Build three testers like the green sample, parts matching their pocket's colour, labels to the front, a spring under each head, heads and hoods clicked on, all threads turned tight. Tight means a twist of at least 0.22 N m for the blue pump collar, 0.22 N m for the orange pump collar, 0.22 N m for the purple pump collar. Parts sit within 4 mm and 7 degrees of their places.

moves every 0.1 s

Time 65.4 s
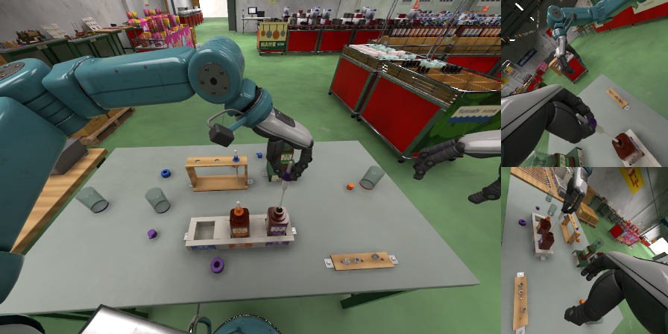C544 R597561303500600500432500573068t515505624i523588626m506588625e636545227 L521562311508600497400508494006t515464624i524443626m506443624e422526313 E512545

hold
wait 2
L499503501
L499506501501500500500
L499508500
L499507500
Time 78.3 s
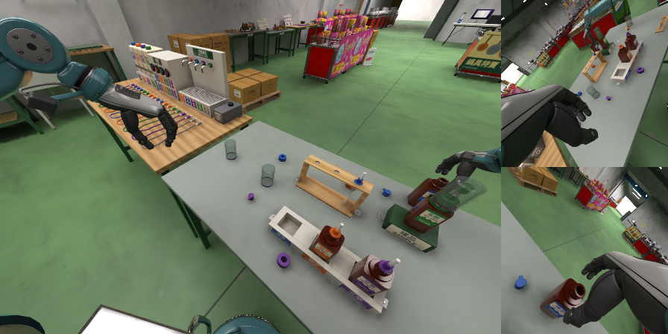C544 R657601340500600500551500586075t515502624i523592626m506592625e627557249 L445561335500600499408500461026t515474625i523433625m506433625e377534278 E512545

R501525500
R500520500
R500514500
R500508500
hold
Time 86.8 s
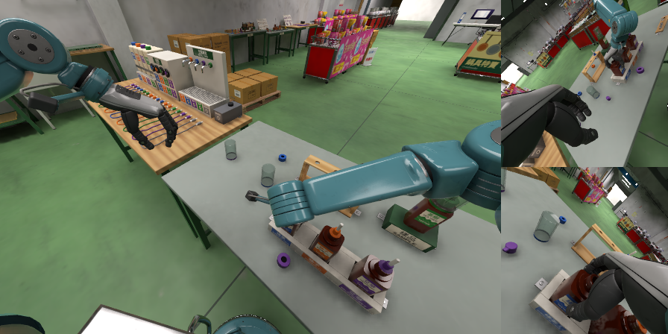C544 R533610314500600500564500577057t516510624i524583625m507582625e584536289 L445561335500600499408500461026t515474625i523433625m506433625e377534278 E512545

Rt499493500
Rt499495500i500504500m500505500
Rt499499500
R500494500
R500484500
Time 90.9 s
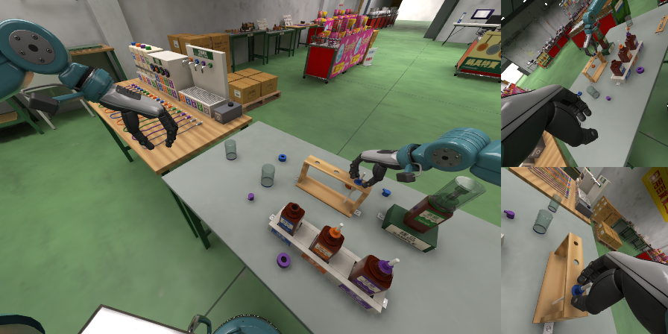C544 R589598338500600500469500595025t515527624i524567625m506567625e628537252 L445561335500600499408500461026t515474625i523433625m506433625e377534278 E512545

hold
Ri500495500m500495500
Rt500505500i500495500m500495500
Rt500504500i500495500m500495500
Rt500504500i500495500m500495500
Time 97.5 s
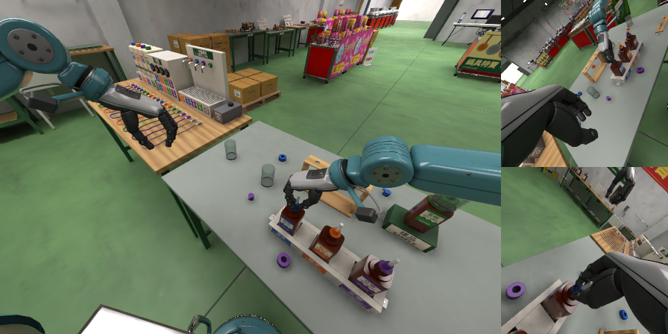C544 R533596314497600500413497550005t515537624i524557625m506557625e618537267 L445561335500600499408500461026t515474625i523433625m506433625e377534278 E512545

hold
Rt501508497i499495498m500496498
Rt500503499i500498499m500499499
Rt500499500i500501500m500501500
Rt500499500i500502500m500502500
Rt500498500i500502500m500502500
Rt500498500i500503500m500503500
Rt500494500i500506500m500506500
Rt500492500i500508500m500510500
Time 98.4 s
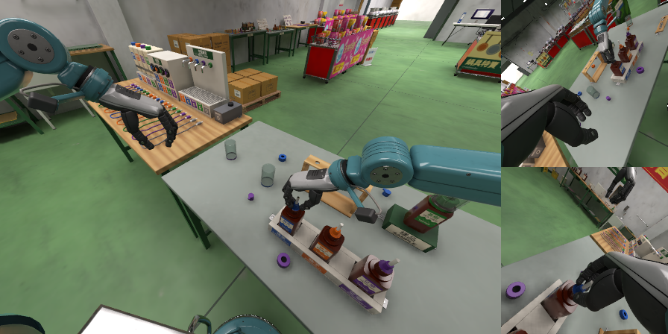C544 R533596314497600500413497550013t515533624i524561625m506560625e618537267 L445561335500600499408500461026t515474625i523433625m506433625e377534278 E512545

Rm501510500
Rm501507501
R500498500m501501500
R500489500m500498500
R500478500t501496500i499503500m500501500
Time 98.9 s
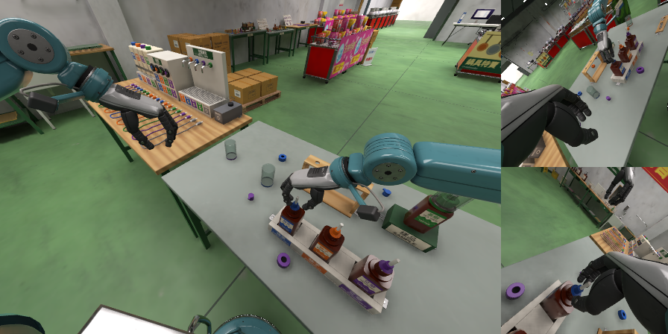C544 R533593314497600500413497550027t515526624i524567625m507568625e618536267 L445561335500600499408500461026t515474625i523433625m506433625e377534278 E512545

R500468500t501491500i499509500m500507500
R503464501500501500500t500489500i500510500m500510500
R511468507500503500500t500492500e502483494
R521475515500505500500
R533485522500506500500
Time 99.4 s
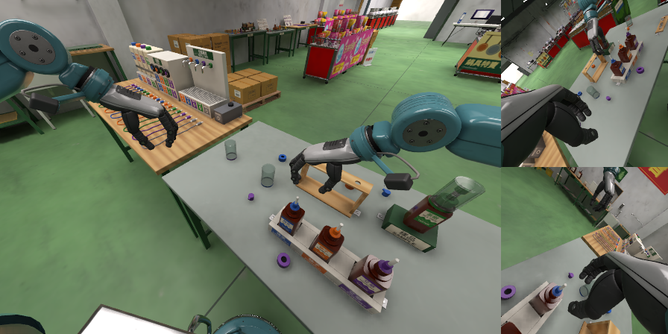C544 R540577318497600501416497554048t515515624i524578625m507578625e620529264 L445561335500600499408500461026t515474625i523433625m506433625e377534278 E512545

R541494527499507499500
R544501529499508499500
R544506528500508500500
R544510528500508500500
R543513528500507499500e502505498
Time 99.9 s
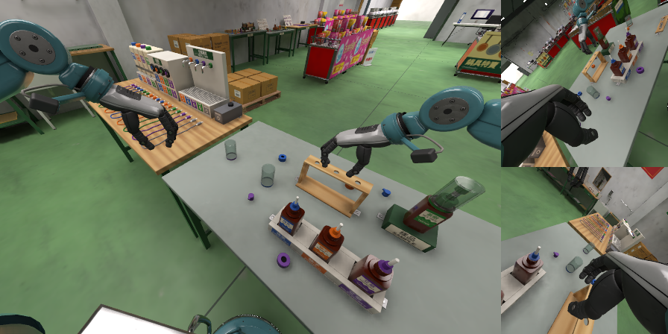C544 R561579332497600500424498565048t515515624i524578625m507578625e623533260 L445561335500600499408500461026t515474625i523433625m506433625e377534278 E512545

R542516528500507499500
R542518528500508499500
R541521526500508499500
R539524526501507499500
R537527525501507499500
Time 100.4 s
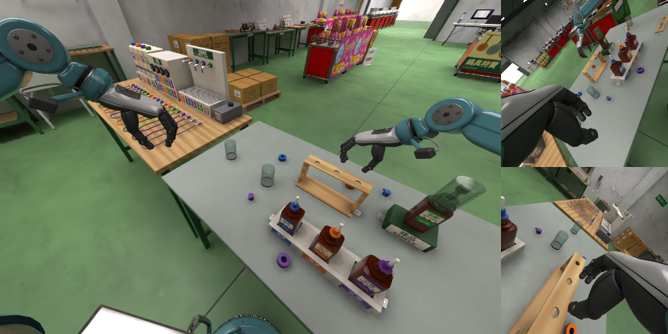C544 R584589347498600500433499574048t515515624i524578625m507578625e622538262 L445561335500600499408500461026t515474625i523433625m506433625e377534278 E512545

R537530524500508499500
R534534522500508499500
R530538520500508499500
R525541516501507499500e485519514
R519542513501507499500
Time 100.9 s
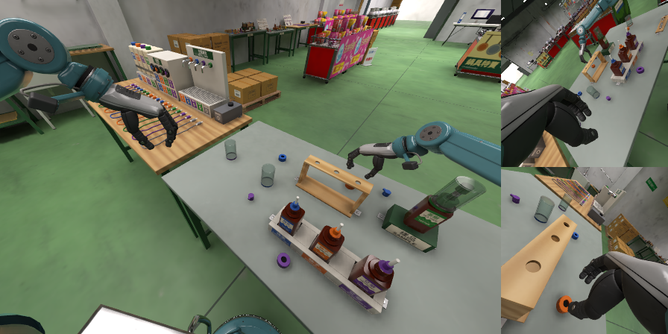C544 R602610358499600500445500584048t515515624i524578625m507578625e615548269 L445561335500600499408500461026t515474625i523433625m506433625e377534278 E512545

R511535508500506499500
R504526503500504499500
R501513501
R501504500
hold
hold
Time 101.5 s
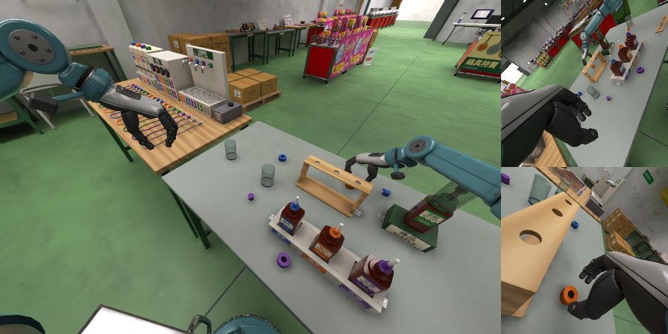C544 R604620360500600500449500586048t515515624i524578625m507578625e611554272 L445561335500600499408500461026t515474625i523433625m506433625e377534278 E512545

R500504500
R500509500
R499514500
R499516501
R500521499499501500500
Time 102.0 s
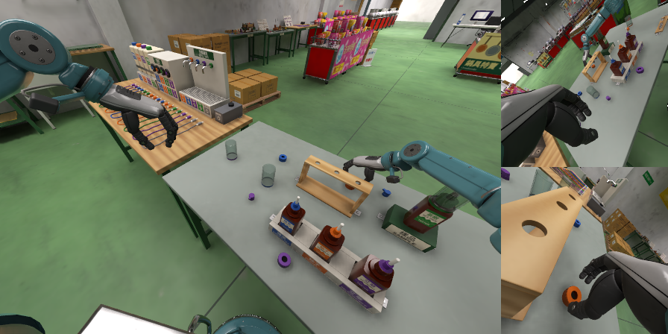C544 R604623361500600501449499586048t515515624i524578625m507578625e609557274 L445561335500600500408500461026t515474625i523433625m506433625e378534278 E512545

R503522498499501500500
R503502501500500500500
hold
hold
hold
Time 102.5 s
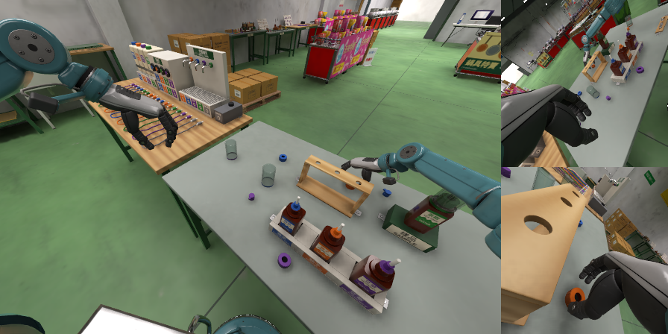C544 R603625361500600500449500586048t515515624i524578625m507578625e608558274 L445561335500600499408500461026t515474625i523433625m506433625e378534278 E512545

hold
R501501500500500500500
R499499500
R496498501
R495496502
R494497501
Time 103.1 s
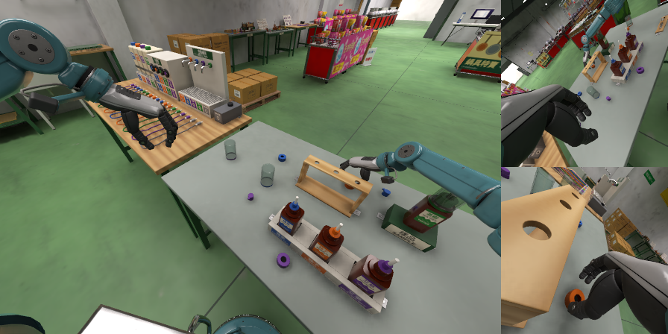C544 R600625361500600500449500586048t515515624i524578625m507578625e608558274 L445561335500600499408500461026t515474625i523433625m506433625e377534278 E512545

hold
hold
hold
R500491500
R500481500
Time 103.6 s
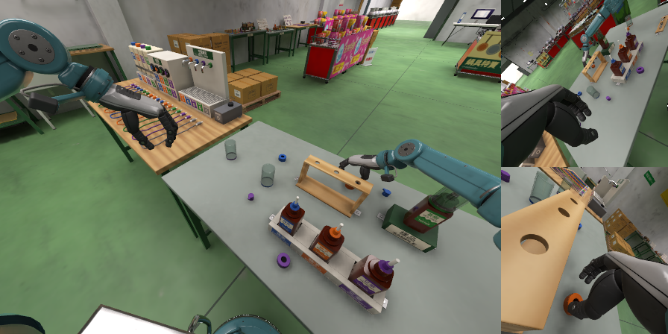C544 R600621361500600501449500586048t515515624i524578625m507578625e609557273 L445561335500600499408500461026t515474625i523433625m506433625e377534278 E512545

R500473500
R500472500
R500480500
R500491500
hold
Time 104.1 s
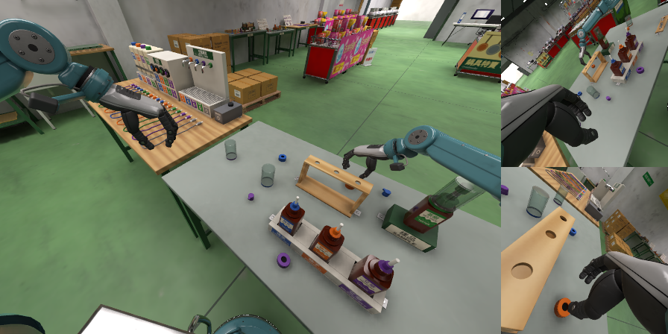C544 R600612361500600500449500586048t515515624i524578625m507578625e612551272 L445561335500600499408500461026t515474625i523433625m506433625e377534278 E512545

hold
R500500500
hold
B500501500
B504507500
B511518500
B518531500
R498501502499500500500 B523541500
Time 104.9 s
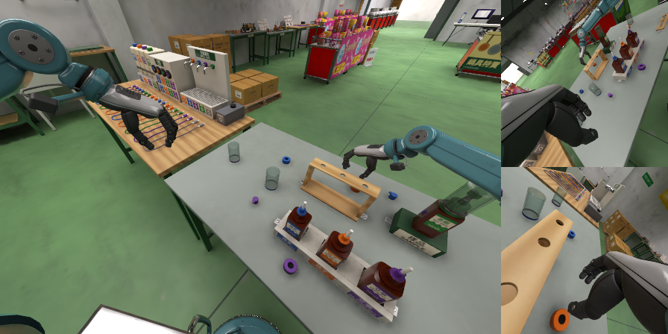C544 R599612361500600501449500586048t515515624i524578625m507578625e611551272 L445561335500600500408500461026t515474625i523433625m506433625e376534278 E512545

R498500501 B527547500
B528549500
B527547500
B523542500
B518533499
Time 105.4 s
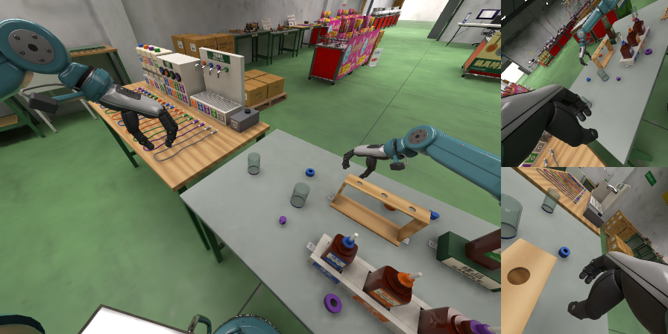C544 R600612361500600500449500586048t515515624i524578625m507578625e610551273 L445561335500600499408500461026t515474625i523433625m506433625e375534279 E512545

B512520499
B505507500
hold
hold
hold
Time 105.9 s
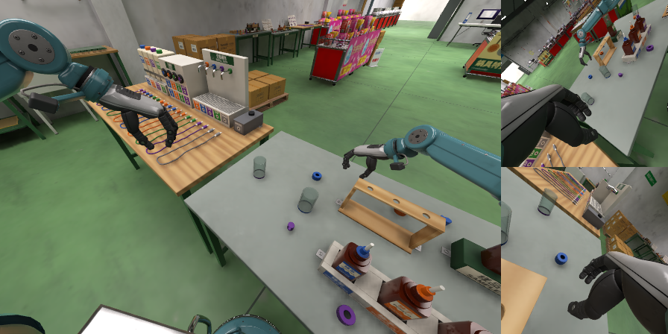C544 R600612361500600500449500586048t515515624i524578625m507578625e611551272 L445561335500600499408500461026t515474625i523433625m506433625e377534278 E512545

hold
hold
hold
R507500494500499500500
R516500487500498500500
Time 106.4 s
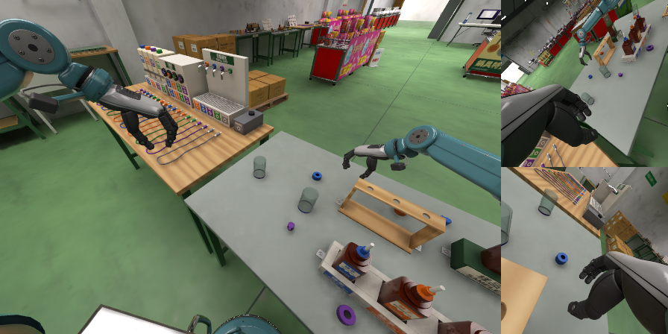C544 R601612360500600500448500586048t515515624i524578625m507578625e613551271 L445561335500600499408500461026t515474625i523433625m506433625e377534278 E512545

R526500479500496500500
R533501473500495500500
R536502470500494500500
R538502469500494500500
R538504468500495501500
